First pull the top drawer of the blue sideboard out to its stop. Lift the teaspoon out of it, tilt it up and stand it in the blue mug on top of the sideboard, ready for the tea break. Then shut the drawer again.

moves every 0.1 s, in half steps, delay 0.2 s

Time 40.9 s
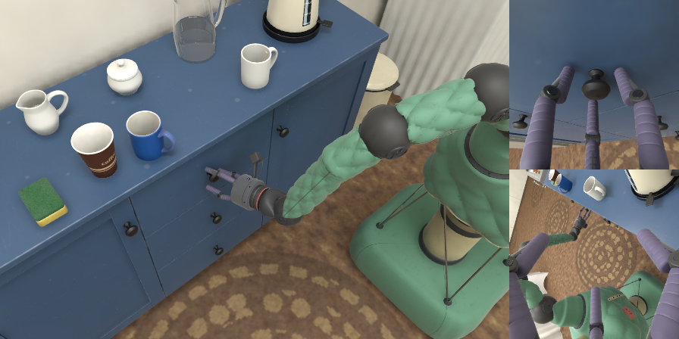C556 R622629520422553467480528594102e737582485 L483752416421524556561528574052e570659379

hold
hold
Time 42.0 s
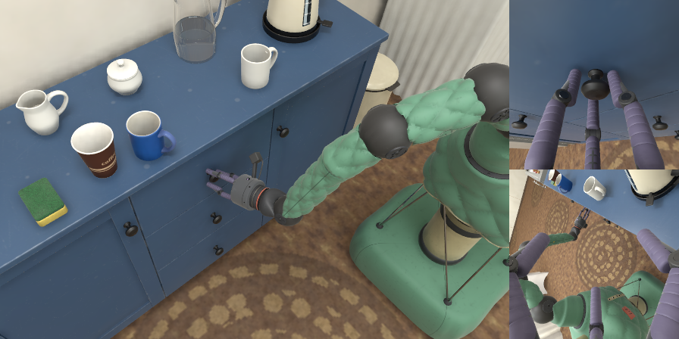C556 R622629520422553467480528594102e737582485 L483752416421524557562528574036e570658379

L521492477
L541492456
L567492424
L588492402
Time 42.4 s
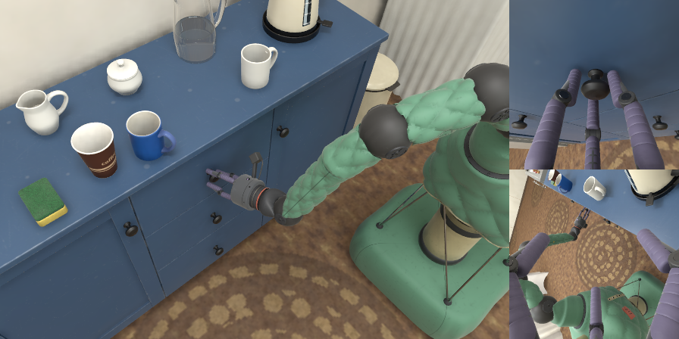C556 R622629520422553467480528594102e737582485 L483752416421524557562528574036e570658379

L595492392
L593492395
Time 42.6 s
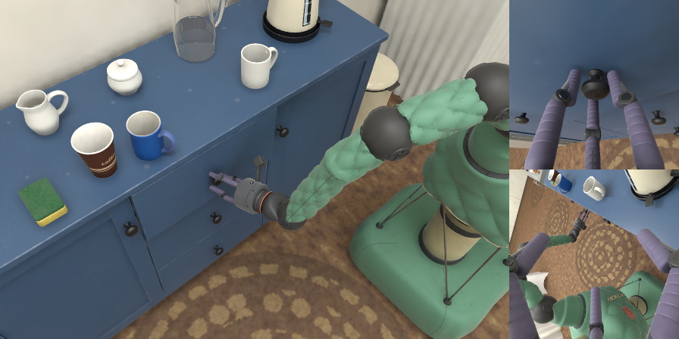C556 R621629520422553467480528594102e737582485 L487752412421524557562528574036e572657376

L590492398
L591492396
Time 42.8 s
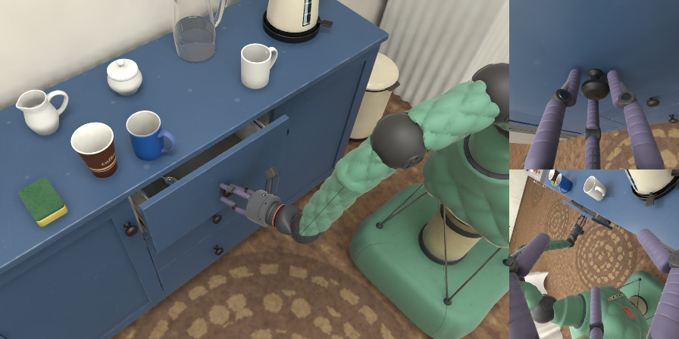C556 R622629519422553467480528594102e737582485 L495752402422524557562528574036e575655370

L592492394
L592492394
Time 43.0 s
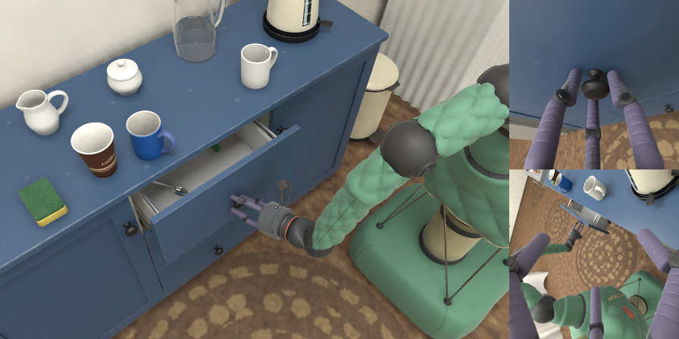C556 R622629520422553467480528594102e737582485 L502752394422525557562528573036e578654365

L591492396
L590492398
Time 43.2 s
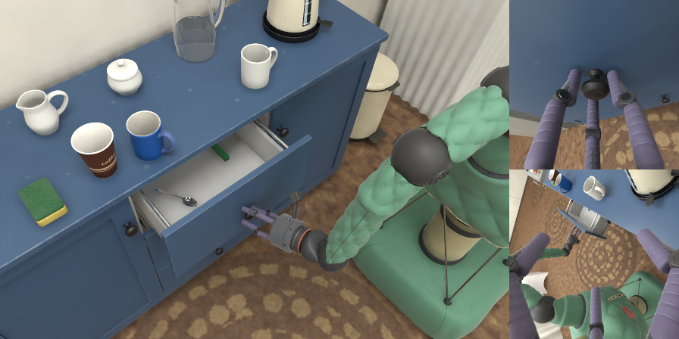C556 R622629520422553467480528594102e737582485 L509752385422524557562527573036e582653360

L583492406
L575492417
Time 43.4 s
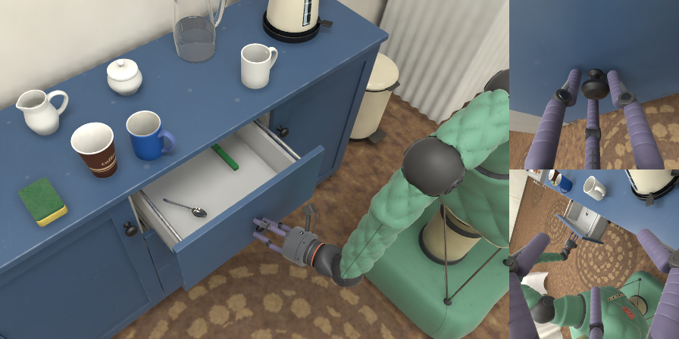C556 R622629520422553467480528594102e737582485 L517752376422524557562527573036e585653354

L559492436
L544492451
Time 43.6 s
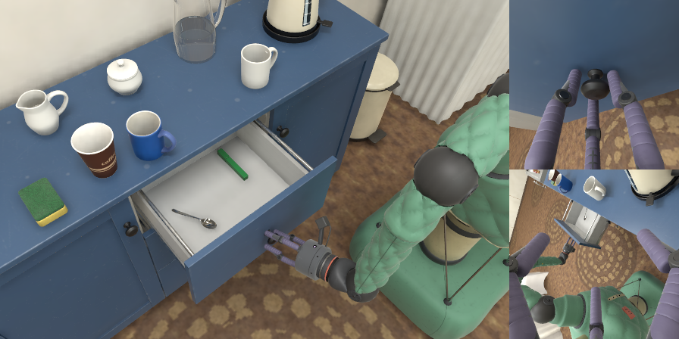C556 R622629520422553467480528594102e737582485 L522752370422524557562527573036e589653349

L535492464
L528492472
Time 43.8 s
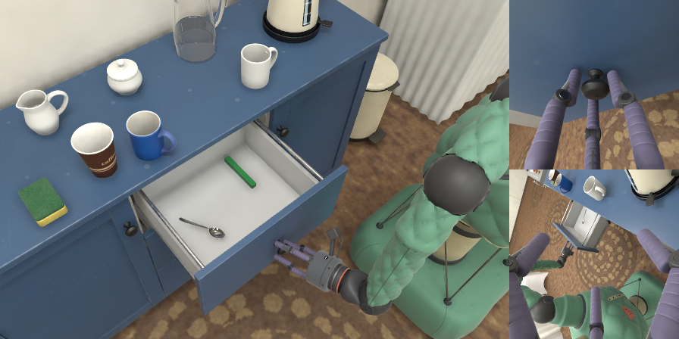C556 R622629520422553467480528594102e737582486 L529752362422524557562527573036e592653346

L519492481
L512492490
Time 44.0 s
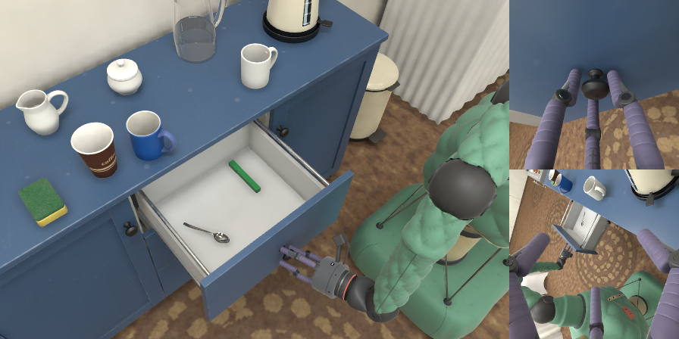C556 R622629520422553467480528594102e737582486 L532752359422524557562527573036e594653344

hold
hold
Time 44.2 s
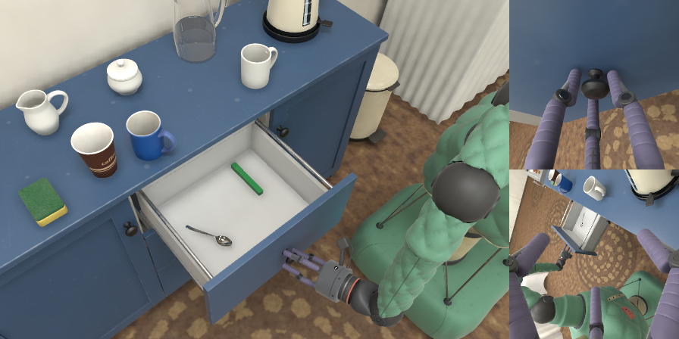C556 R622629520422553467480528594102e737582486 L533752357422524557562527573036e595654343

hold
hold
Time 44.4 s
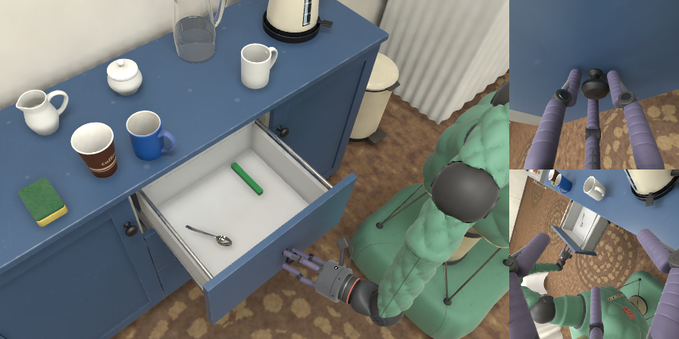C556 R622629520422553467480528594102e737582486 L533752357422524557562527573036e595654343

hold
hold
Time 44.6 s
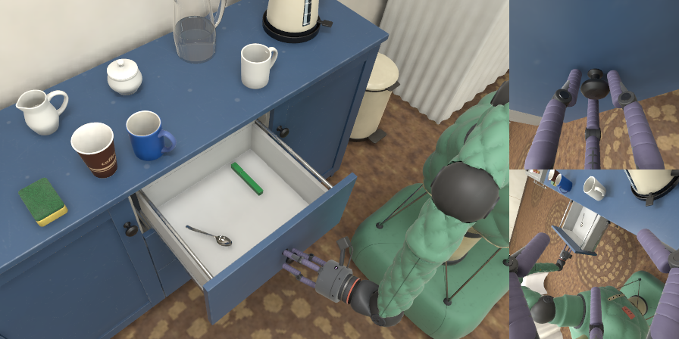C556 R622629520422553467480528594102e737582485 L533752357422524557562527573036e595654343

hold
hold
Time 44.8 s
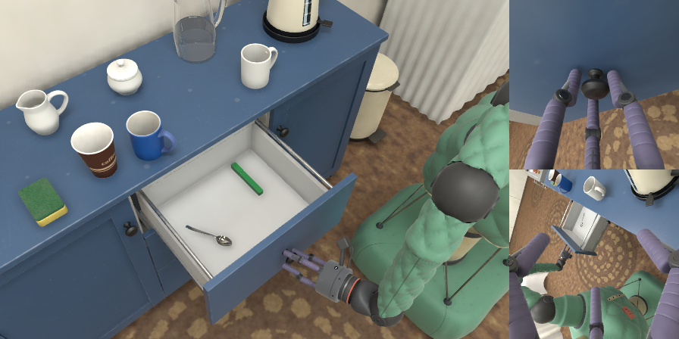C556 R622629520422553467480528594102e737582485 L533752357422524557562527573036e595654343

hold
hold
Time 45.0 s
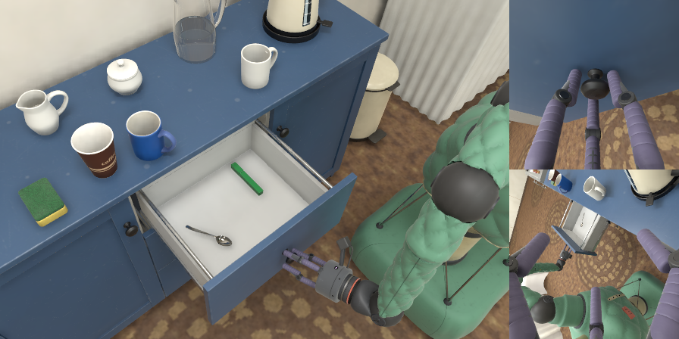C556 R622629520422553467480528594102e737582485 L533752357422524557562527573036e595654343

hold
L511492492497498501515
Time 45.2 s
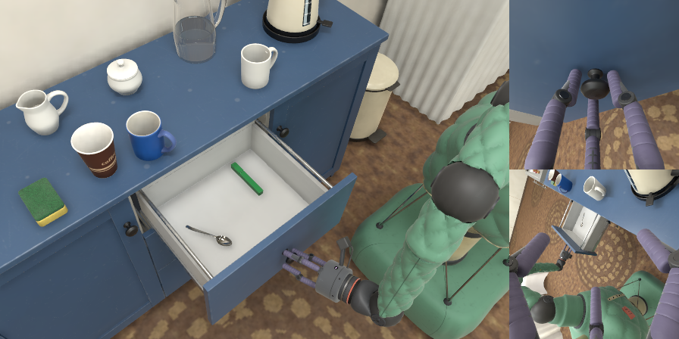C556 R622629520422553467480528594102e737582485 L533752357422524557562528573036e595654343

L511492492497498501512
hold
L511492492500498500500
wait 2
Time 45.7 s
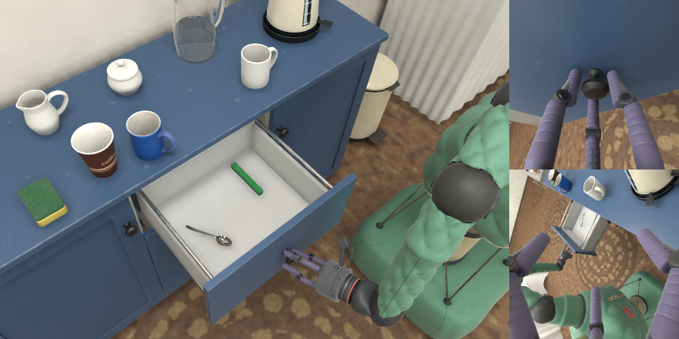C556 R622629520422553467480528594102e737582485 L533752357422524557562528573037e595654343

L499502502
R500498500
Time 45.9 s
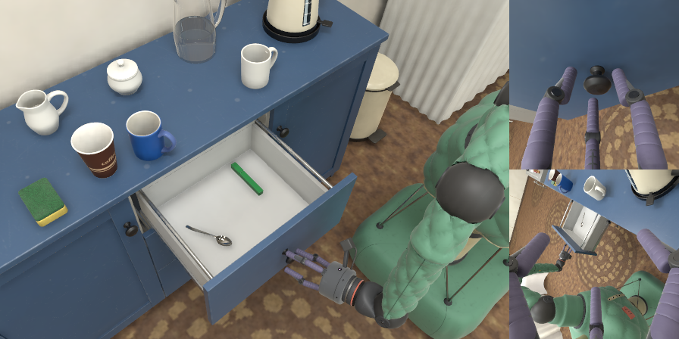C556 R622629520422553467480528594102e737582485 L534751356421523557561528574048e596653343

L508492493495500497500
L526478475489504492500
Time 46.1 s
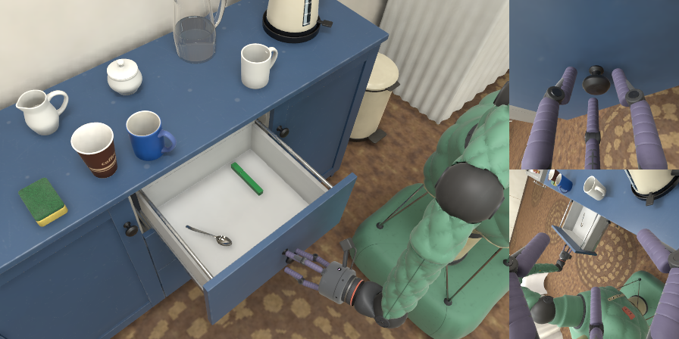C556 R622629520422553467480528594102e736582486 L534752356421524557561528574048e596653343

L544454460481508485500
L552426453474512477500
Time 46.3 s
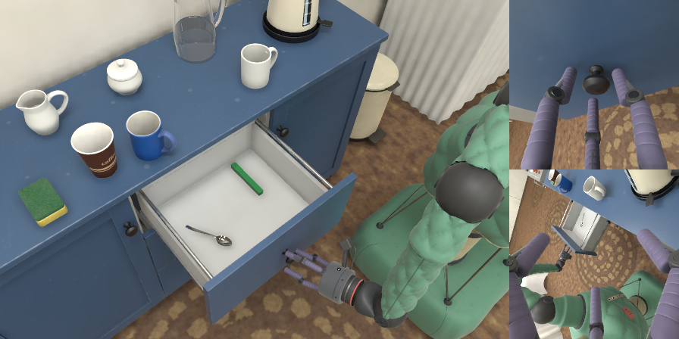C556 R622629520422553467480528594102e736582486 L534751355421525556562528573048e595653343

L546402459468514474500
L533382472467516472500
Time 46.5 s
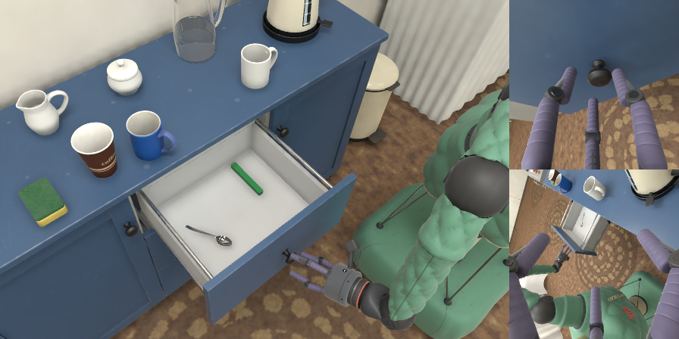C556 R622629520422553467480528594102e736582486 L538748352424532557565530570048e597648342

L510370489467516472500
L486368506467516472500
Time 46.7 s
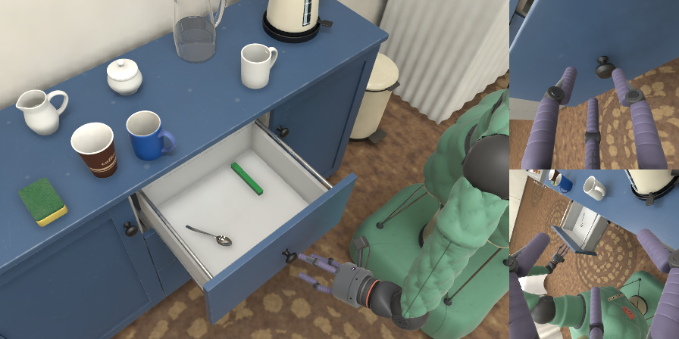C556 R622629520422553467480528594102e736582486 L542740348429542556569531565048e601637344

L460372520467514472500
L435386529469514473500
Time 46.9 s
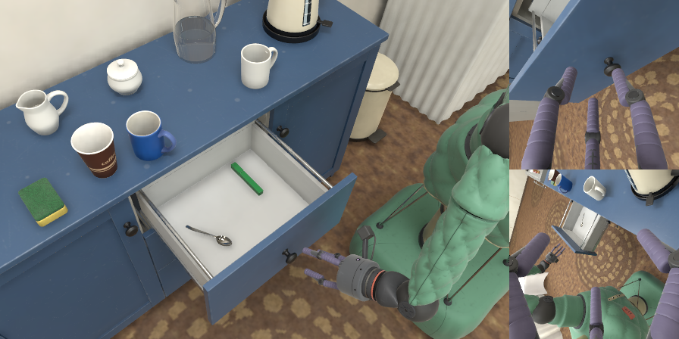C556 R622629520422553467480528594102e736582486 L543730348435553554574531559048e603624349

L413406536469514473476
L394430539471512473500
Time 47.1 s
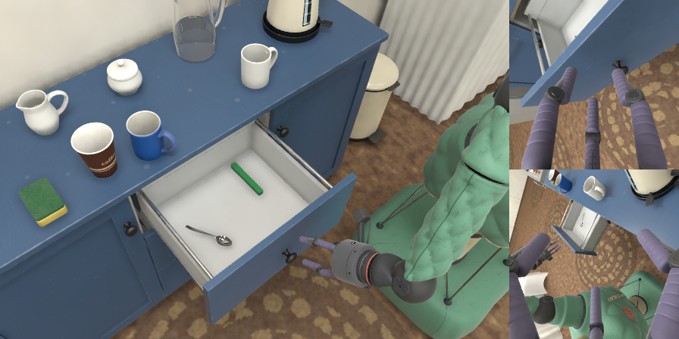C556 R622629520422553467480528594102e736582486 L539720349442563551579530553048e605612356

L383456542473512474500
L377482546474510477500
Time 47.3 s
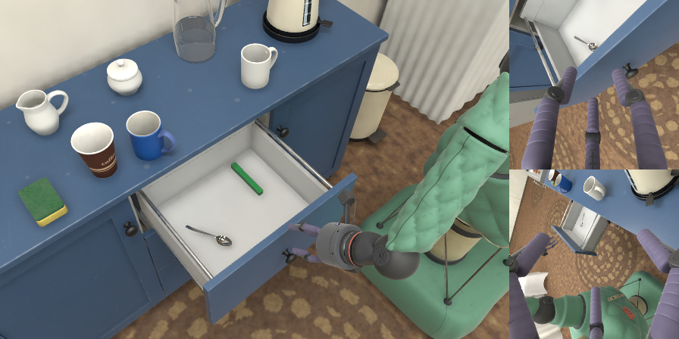C556 R622629520422553467480528594102e736582486 L534714352447569549582528549048e606605362

L377510546474510477500
L381536546474508480500
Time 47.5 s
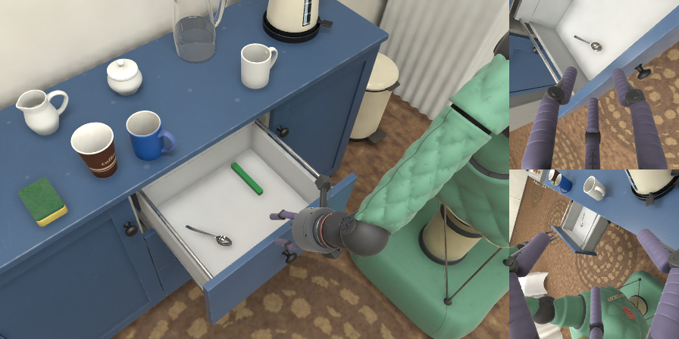C556 R622629520422553467480528594102e736582486 L522709356457579544587524542047e603603366

L391560544476506481500
L405582543480506483500
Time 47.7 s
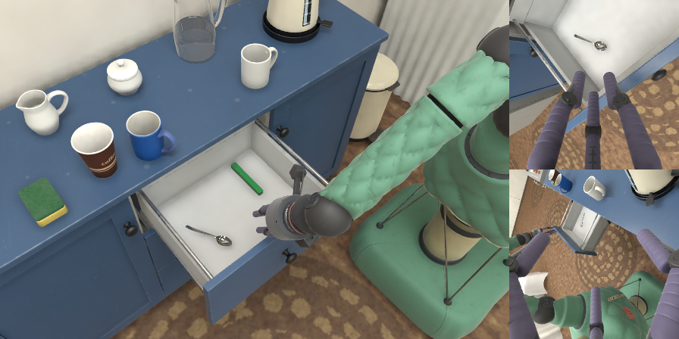C556 R622629520422553467480528594102e737582485 L511711360464585539590521538024e598604367

L420598541482504484500
L431608541483500484500
